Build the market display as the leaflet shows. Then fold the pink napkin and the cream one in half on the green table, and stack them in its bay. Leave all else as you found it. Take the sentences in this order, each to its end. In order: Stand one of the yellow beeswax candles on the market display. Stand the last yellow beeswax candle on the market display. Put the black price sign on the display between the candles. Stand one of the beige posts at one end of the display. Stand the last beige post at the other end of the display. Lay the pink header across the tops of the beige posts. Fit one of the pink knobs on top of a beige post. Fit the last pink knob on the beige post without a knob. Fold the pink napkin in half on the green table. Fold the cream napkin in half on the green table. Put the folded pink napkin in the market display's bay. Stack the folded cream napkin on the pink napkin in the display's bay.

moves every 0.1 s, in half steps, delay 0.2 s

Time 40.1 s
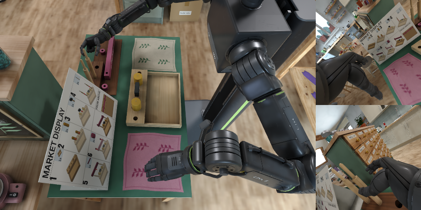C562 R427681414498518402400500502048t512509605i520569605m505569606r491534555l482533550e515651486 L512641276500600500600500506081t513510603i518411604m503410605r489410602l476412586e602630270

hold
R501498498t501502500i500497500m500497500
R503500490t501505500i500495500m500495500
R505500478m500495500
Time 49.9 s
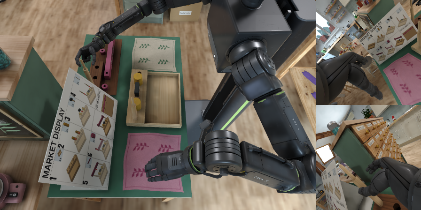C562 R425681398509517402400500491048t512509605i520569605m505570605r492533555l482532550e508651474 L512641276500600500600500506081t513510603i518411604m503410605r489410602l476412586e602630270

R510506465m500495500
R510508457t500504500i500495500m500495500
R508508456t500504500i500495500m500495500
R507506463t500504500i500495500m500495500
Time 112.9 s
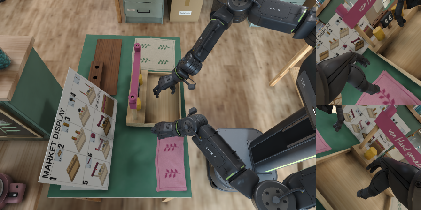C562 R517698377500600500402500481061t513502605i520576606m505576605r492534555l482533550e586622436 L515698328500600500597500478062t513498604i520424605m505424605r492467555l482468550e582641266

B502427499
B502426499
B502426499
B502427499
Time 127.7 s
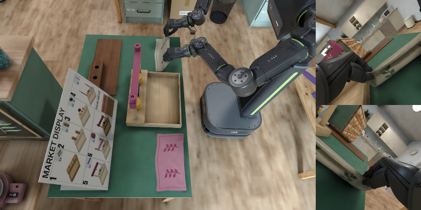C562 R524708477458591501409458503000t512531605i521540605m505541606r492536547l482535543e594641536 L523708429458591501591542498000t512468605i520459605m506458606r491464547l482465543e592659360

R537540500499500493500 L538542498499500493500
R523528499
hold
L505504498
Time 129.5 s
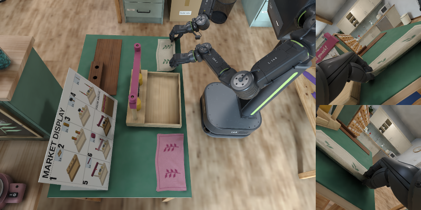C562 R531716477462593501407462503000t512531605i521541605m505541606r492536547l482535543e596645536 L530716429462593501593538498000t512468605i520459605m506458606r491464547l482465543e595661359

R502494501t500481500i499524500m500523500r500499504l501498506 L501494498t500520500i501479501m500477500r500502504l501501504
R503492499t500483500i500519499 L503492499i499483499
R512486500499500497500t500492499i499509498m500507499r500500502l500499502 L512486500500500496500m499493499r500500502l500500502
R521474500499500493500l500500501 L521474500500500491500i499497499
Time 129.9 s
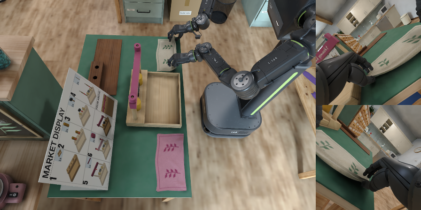C562 R531715477463593501407463502031t512518605i520560606m505562606r492535552l482533548e596644536 L530715428462593501593538498031t513482605i521440606m506438606r492466551l482467547e595661359

R519454499501500482500e491458516 L519450499499500481500r500500502
R510432499501500473500r500500501e485440515 L511430497499500472500r500500502l500500501
R500420488501500464500e473424503 L500416484500502463500l500500502
R495416472501498462500e468424492 L493416467499504461500r500500502
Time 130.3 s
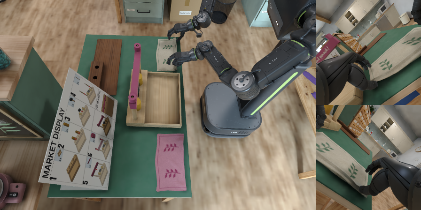C562 R534711477468595501405468502040t513513604i520565605m505566605r492534554l482533550e595640539 L533711428467595501595533498040t512487605i520435605m505434605r492466553l482467548e594658357

R493432437500492466500r500499501e457442465 L492434432498510467500
R494454403500486475500e450464438 L492456398497514476500
R492474377501484482500e443484412 L492478373498516483500
R492486365501482485500e446496400 L493490359499518486500
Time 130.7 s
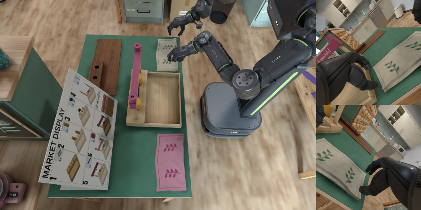C562 R533700472486599500401486500040t512513604i520565605m505566605r492534555l482533550e590630535 L532700423486599500599514495041t512488605i520435605m505434605r492466555l482467550e592649349

R494494362501482487500e450504391 L492496356500518488500
R494498362500482488500e457506387 L492496356500518488500
R495498367500482488500e465506389 L494498362500516488500
R496498379500484491500e472506393 L493496371499514490500
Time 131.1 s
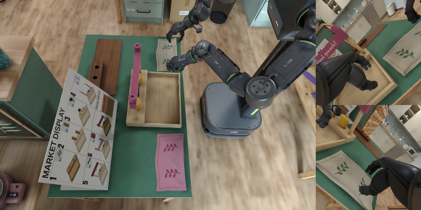C562 R532698452494600500401494491040t512513604i520565605m505566605r492534555l482533550e582630520 L531698402494600500599506486041t512488605i520435605m505434605r492466555l482467550e600641335

R496498402499488493500 L495498397498512492500
R497498430500492496500 L497498426498508495500
R499498461499494497500 L498496458
hold
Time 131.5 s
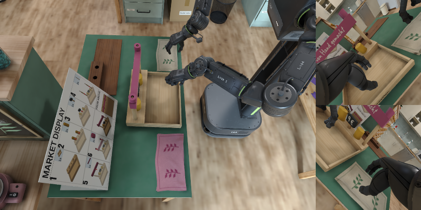C562 R531698434500600500401500483040t512513604i520565605m505566605r492534555l482533550e578630506 L530698383499600500598501478041t512488605i520435605m505434605r492466555l482467550e607635327

hold
hold
hold
hold
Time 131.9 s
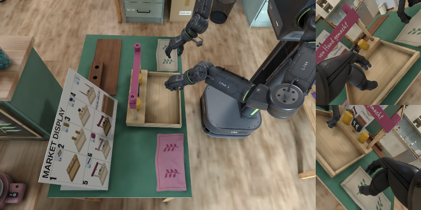C562 R530698430500600500402500481040t512513604i520565605m505566605r492534555l482533550e578631504 L529698379500600500597500477041t512488605i520435605m505434605r492466555l482467550e608634326

B500504500
B500511500
B499521500
B499529500
B498537500
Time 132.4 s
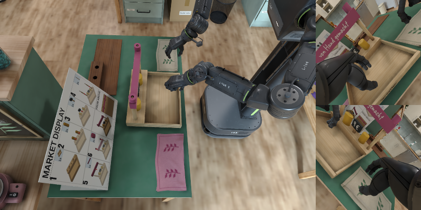C562 R530698428500600500402500481040t512513604i520565605m505566605r492534555l482533550e578631500 L529697377500600500597500477041t512488605i520435605m505434605r492466555l482467550e608634322

B498544499
B498550499
B498556500
B497560500
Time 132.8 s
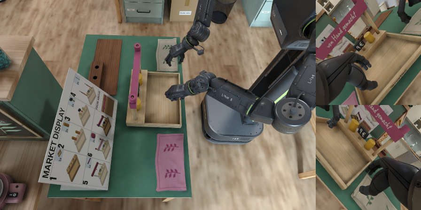C562 R531698412500600500402500481040t512513604i520565605m505566605r492534555l482533550e578631483 L529698360500600500597500477041t512488605i520435605m505434605r492466555l482467550e608634305

B497564500
B497567499
B497569500
L502500501 B497569499
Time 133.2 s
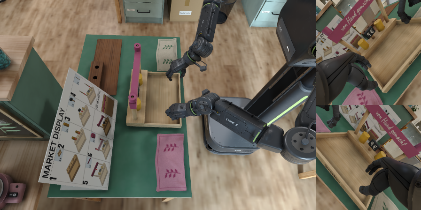C562 R531698387500600500402500481040t512513604i520565605m505566605r492534555l482533550e578631457 L530698335500600500597500477041t512488605i520435605m505434605r492466555l482467550e608634279

B498567500
B498565499
B498562500
B497559500
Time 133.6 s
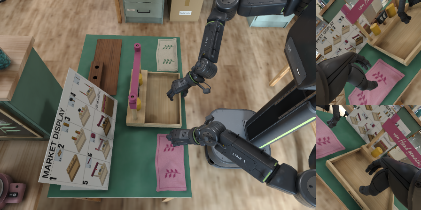C562 R531698359500600500402500481040t512513604i520565605m505566605r492534555l482533550e579631429 L530698307500600500597500477041t512488605i520435605m505434605r492466555l482467550e608634251

R504498502 B497554500
B498547499
B499540500
B499533500
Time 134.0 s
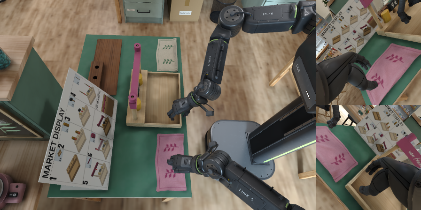C562 R532698335500600500402500481040t512513604i520565605m505566605r492534555l482533550e579631407 L530698284500600500597500477041t512488605i520435605m505434605r492466555l482467550e608634229

B499525500
B499516499
B499508500
hold
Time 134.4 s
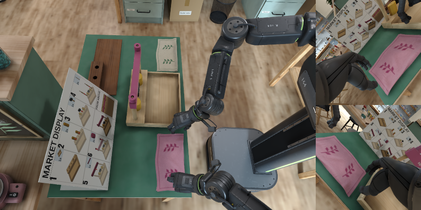C562 R531698323500600500402500482040t512513604i520565605m505566605r492534555l482533550e579631396 L530698271500600500597500477041t512488605i520435605m505434605r492466555l482467550e608634218

hold
hold
hold
hold
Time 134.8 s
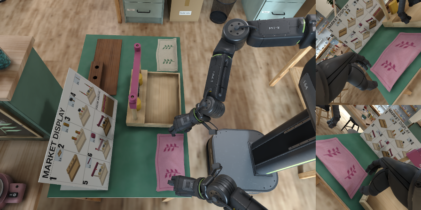C562 R532698322500600500402500482040t512513604i520565605m505566605r492534555l482533550e579631395 L530698271500600500597500477041t512488605i520435605m505434605r492466555l482467550e609634218

hold
hold
hold
R504508505500504500500 L505508503500496500500
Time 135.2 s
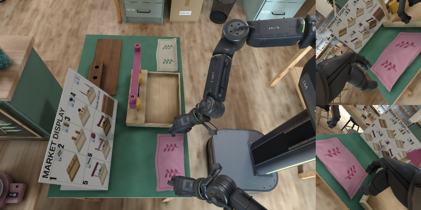C562 R532698322500600500402500482040t512513604i520565605m505566605r492534555l482533550e579631395 L530698270500600500597500477041t512488605i520435605m505434605r492466555l482467550e609634218

R509522505500510500500 L510520503500490500500
R516544509500518500500 L517542507500480500500
R520564513499526502500 L522558510500472500500
R519578515499528502500 L524576511500468500500
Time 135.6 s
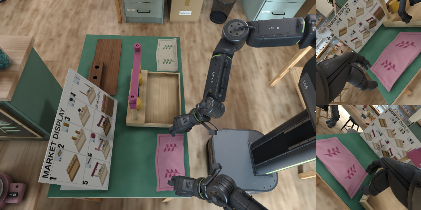C562 R532700322500600500401501484040t512513604i520565605m505566605r492534555l482533550e579633395 L531700271500600500598500479041t512488605i520435605m505434605r492466555l482467550e609635218

R518586512499526502500e513552475 L524582511500468500500
R515576510500518500500e512546477 L519578508
R511562506e510534478 L513566505
R505544503 L507548504499494502500
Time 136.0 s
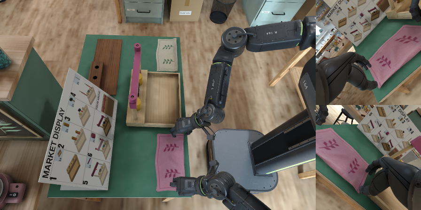C562 R535711324500600500400500498040t512513604i520565605m505566605r492534555l482533550e581640392 L534711272500600500600500495041t512488605i520435605m505434605r492466556l482467550e609642221

R504530502 L504532502
R503518504 L502518501
L502508501
hold
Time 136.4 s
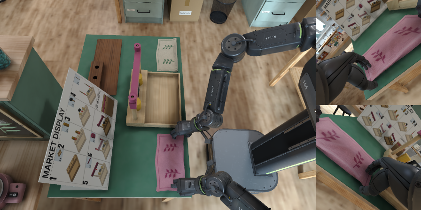C562 R535719324500600500400500501040t512513604i520565605m505565605r492534555l482533550e583644390 L535719272500600500600500499041t512488605i520435605m505434605r492466556l482467550e608646223

Ri500500501m500500501 Li500499500
Lm501500501
Lt500499500
Rt500503500i500497500m500498501 Lt500497500i500502500m500502501
R499506502t500505500i500494499m500495500 L499504502t500495500i500505500m500505500
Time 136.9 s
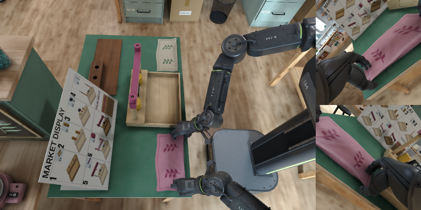C562 R536719325499600500400499501040t512513604i520565606m505566605r492534555l482533550e583644390 L535719272499600500600501499040t513487605i520435605m506434605r492466556l482467550e608646223

R496506503i500494500 L496504503
R495506502t500504500i500495500m500495500 L495504502t500495500i500505500m500505500
R495506502t500504500i500496500m500496500 L493504501t500495500i500504500m500504500
R493506501i500495500m500496500 L493504501t500494499i500504500m500504500
R493506501t500503500i500495500m500496500 L491504500i500504500m500504500
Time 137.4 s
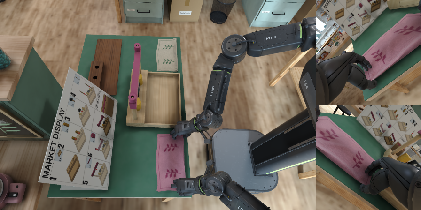C562 R535719325499600500400499501030t513518604i520560605m506561605r492534555l482533550e583644390 L534719272499600500600501499033t512485605i520440605m505439605r492466556l482467550e608646223

R493506501t500504500m500496500 L490504501t500494499i500504500m500504500
R493506501i500496500m500496501 L493504501t500496500i500504500m500504500
R495506502t500504500i500496500m500497501 L493504501i500503501m500503501
R492506502t500505500m500496501 L493504501t500497501i500503501m500503501
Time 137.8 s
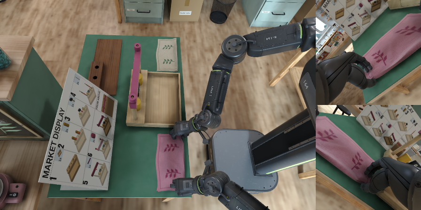C562 R533719325500600500400500501022t513521604i520555605m505555604r492534555l482533550e583644389 L533719272499600500600501499022t512479604i520445605m505445604r492466556l482467550e607646224

R492506502t500505500i500496500m500496500 L493504501t500496500i500504500m500504500
R492506502t500505500m500496501 L493504501t500495500i500504500m500504500
R492506502t500507500i500496501m500496501 L490504501t500494499i500505500m500504500
R490506501t500508499i500496500m500496500 L490504501m500504500
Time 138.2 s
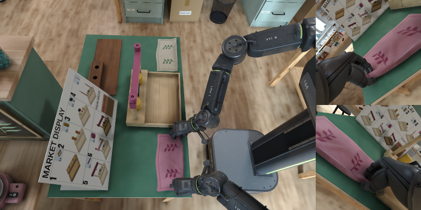C562 R532719324500600500400500501015t513522605i520551605m505550605r492534555l482533550e582644389 L532719272499600500600501499015t513478605i520450605m505450605r492466556l482467550e606646224

R492506502t500509499i500496500m500495500 Lt500494500i500504500m500504500
Rt500509499i500495500m500495500 L497504501i501504500m500504500
Rm500496500 Lt500495500i501504500m500504501
R499504502t500509499i500495499m500495500 L500502500t500493499i500505499m500504500
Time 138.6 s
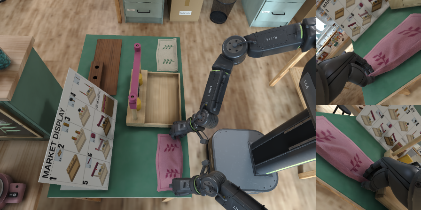C562 R531719324501600500400501501007t512525605i520545605m505545605r492534555l482533550e582644388 L530719272499600500600501499006t513474605i519456605m505454605r492466556l482467550e606646225

R504490502500502504500t500510499i500495499m500495500 L502488501500500504500t500492499i499505499m500505500
R505472503500502509500t500511499i500495499 L506472501501500507500t500492499m500505500
R508458502499500513500t501511497i499498499m499497498 L508456502500500512500t501495499i499501500m500501500
R509450500499500513500t501516495i498494498m499493497r500501498l500500499 L510450503500502512500t501488496i498505498m499505497r500500499l501500499
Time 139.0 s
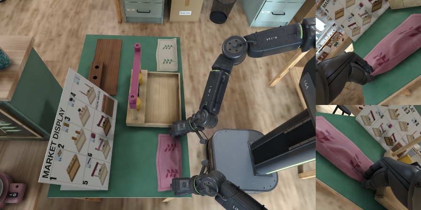C562 R531718324500600500400500501001t512528606i520542605m506542606r492534555l482533550e582643389 L530718272499600500600501499000t512471605i521458605m506458606r492466556l482467550e606646224

R509462500t502521492i497493497m498490495r500500497l500500498e494480511 L510460503500502509500t502483494i497508497m499507496r500500497l501500498
R506478501 Lt502481493i497509496m499509495
R504490502501500503500r500500498l501500498 Lt502482494l501500498
Rr500500498l501500498 Lr500500498l501500498
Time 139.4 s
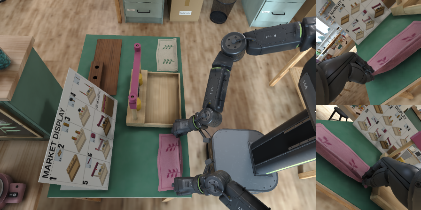C562 R532712324494600500400494501000t512531606i519539605m507541606r492534553l482533549e581641391 L531712272493600500600507499000t512470605i520459605m506458606r492466554l482467549e609644222

R502498501r500500498 Lm497508496r500500498
Rr500500498l500500498 Lr500500498l500500498
Rr500500498l500500498 Lr500500498l500500498
Rr500500498 Lr500500498
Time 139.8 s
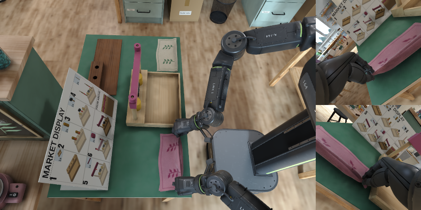C562 R532711324493600500400493501000t512531606i519539605m507541606r492534551l483533546e581640391 L531711272493600500600507499000t512470605i520459605m505458606r492466551l483467547e609644222

Rr500501498l500500498 Lr500500498l500500498
Rl500501498 Lr500499498l500499498
L503498504
Rr499501499
Rl500501499 Lr500499499l500499499
hold
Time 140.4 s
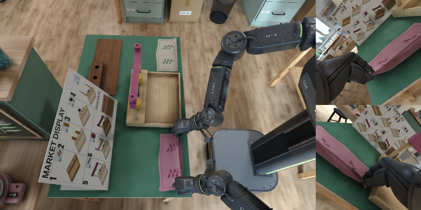C562 R532711324493600500400493501000t512531606i519539605m507541606r492535548l482534543e581640391 L531711273493600500600507499000t512470605i520459605m504459606r492465548l482466543e609644222

Rr500501499
Lr499499499l500499500
R503502504 L502502501e494496503
R501510503499500497500 L502510501499500497500
R501518503499500493500 L502518501498500495500
R502524501499500490500 L500526500499498490500
R502526501499500490500 L499526502
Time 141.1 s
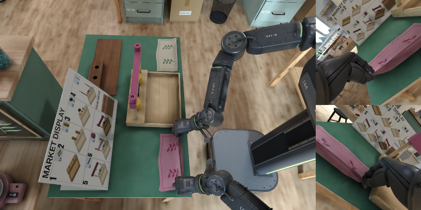C562 R531712324494600500400494501000t512531606i519539605m507541606r492536547l482535542e582641391 L531712273494600500600506498000t512470605i520459605m504459606r491464547l482465543e608644222

R502524501500500491500 L499524502500498491500
R501518503 L501518503
R502510501
hold
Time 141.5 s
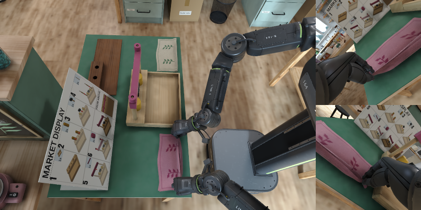C562 R531716324499600500400499501000t512531606i519539605m507541606r492536547l482535542e582643389 L531716273498600500600502499000t512470605i520459605m504459606r491464547l482465543e606645224

hold
L504500502
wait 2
R501498503t502517494i499495498m498493496r500500501l500500501
R499498502498500499500t501506497i501504500m499503498r500500503
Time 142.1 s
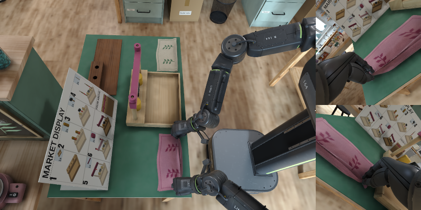C562 R531717324500600500400500501000t512531606i519539605m507541606r492536547l482535542e582643389 L531717273499600500600501499000t511470605i520459605m504459606r491464547l482465543e606645224

Rt500494499i501515501m499513499r500498507l501499504
R497498501t500489499i501519501m499517499r500499505l501498504
R497498501t500486500i500517500m499515500
R497498501t500492500i499508500m499508500r500500502
Rm499502500l500500501
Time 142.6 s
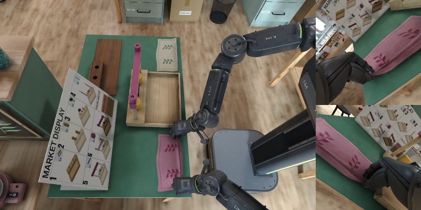C562 R531717324500600500400500501017t513525605i520554606m506554605r492534553l482533546e582643389 L531717273499600500600501499000t511470605i520459605m504459606r491464547l482465543e606645224

Rl500500501
R501500503r500500501l500500501
Rl500500501
Rl500500501
Rl500500501
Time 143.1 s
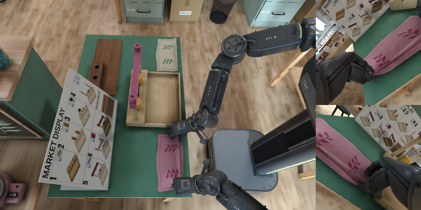C562 R530717324500600499400500501027t513520605i519559605m505559605r492534555l482533549e582643389 L531717273499600500600501499000t511470605i520459605m504459606r491464547l482465543e606645224

R504498502t500498500i501502500m500503500l500500501
R510492499t500496500i501504500m500505500l500500501
R515488494502500501500
R516490484
R516496475
R511506476
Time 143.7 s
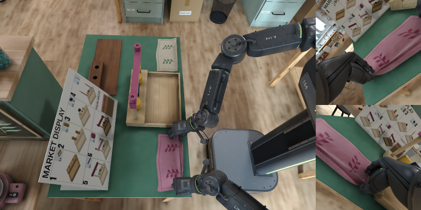C562 R531716324500600500400500501034t513516605i520563606m505563605r492534555l482533550e582643389 L531717273499600500600501499000t511470605i520459605m504459606r491464547l482465543e606645224

R506514485
R503518495
R500518500
hold
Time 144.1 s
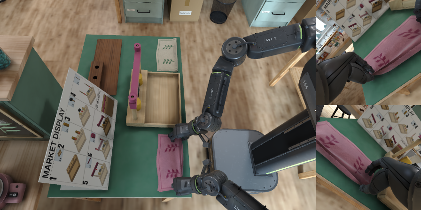C562 R533717320500600500400500501035t513516605i520563606m505564605r492534555l482533550e583644386 L531717272499600500600501499000t511470605i520459605m504459606r491464547l482465543e606645224

R502506501
hold
Ri500501500m501500500
hold
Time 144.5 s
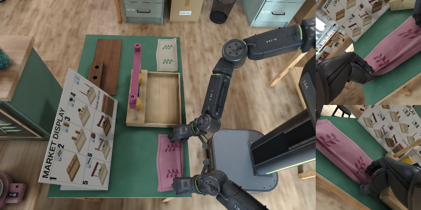C562 R533719320499600500400499501034t513516605i520562605m505563605r492534555l482533550e583645385 L531717273499600500600501499000t511470605i520459605m504459606r491464547l482465543e606645224

Rm501500501
Rt500504500i500498500m500498501
Rt500505500i500496500m500496500
Rt500505500i500496500m500495500
Rt500505500i500495500m500495500
Rt500506500i500496500m500496500
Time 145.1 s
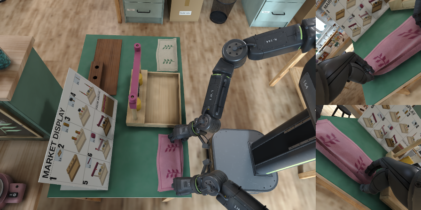C562 R533719320499600500400499501029t512518605i520560605m506560605r492534555l482533550e583645385 L531717273499600500600501499000t511470605i520459605m504459606r491464547l482465543e606645224

Ri500496500m500495500
Rt501507499i500496500m500495500
Rt501508499i500496500m500495500
Ri500496500m500495500
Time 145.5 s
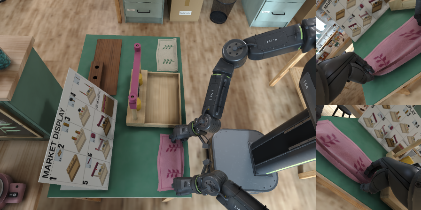C562 R533719320500600500400500501023t512519605i520555605m506554605r492534555l482533550e583645385 L531717273499600500600501499000t511470605i520459605m504459606r491464547l482465543e606645224

Rt500505500i500496500m500495500
Rt500504500i500496500m500496500
Rt500504500i500496500m500496500
Rt500505500i500496500m500496500
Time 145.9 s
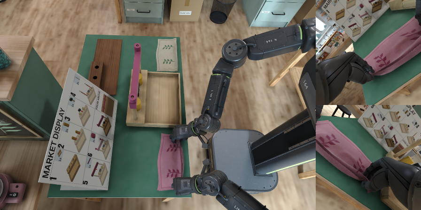C562 R532719320500600500400500501010t513527605i520551605m506549605r492534555l482533550e583645385 L531717273499600500600501499000t511470605i520459605m504459606r491464547l482465543e606645224

Rt500505500i500496500m500495500
Rt500506499i500496500m500495500
Rt500507499i500495500m500495500
Rt500508499i500495500m500495500
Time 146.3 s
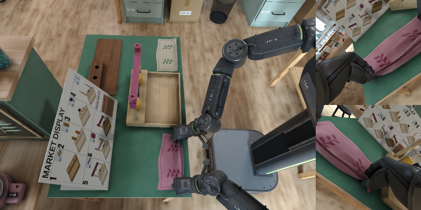C562 R533719320500600500400500501003t513529605i520546605m506544605r492534555l482533550e583645385 L531717273499600500600501499000t511470605i520459605m504459606r491464547l482465543e606645224

Ri499495499m500498500
Rt500503499i499494499m499500500
Rt500510497i498496499m499496498
Rt501515495i498494498m499493497r500500498l501500499
Rt501520493i497493497m499491496l501500498
